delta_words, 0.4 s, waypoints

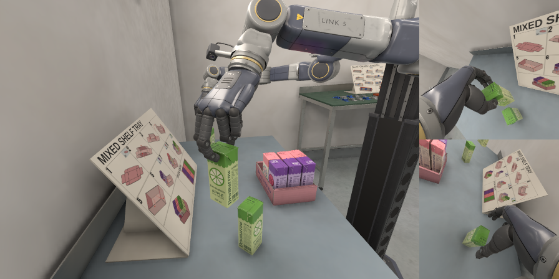R -24 263 877, 1 100 -1, -38 -1 -93, 91, tips 15 -7 125, 24 100 126, 6 99 125, -10 40 66, -21 39 60. L 10 151 333, 0 100 0, 69 0 72, 34, tips 15 -21 124, 24 -70 125, 6 -71 125, -11 -43 56, -22 -41 51. Base. Camera 1293, -3 37 93, 100 7 0

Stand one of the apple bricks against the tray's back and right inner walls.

R left 3 down 1 away 2 tipaway 0 close 1t500500500i500500499m500499500r500500500l500500500 L right 2 away 2 tipaway 0 close 15t500489498i499505499m500505498r500500500l501501501 B500500500
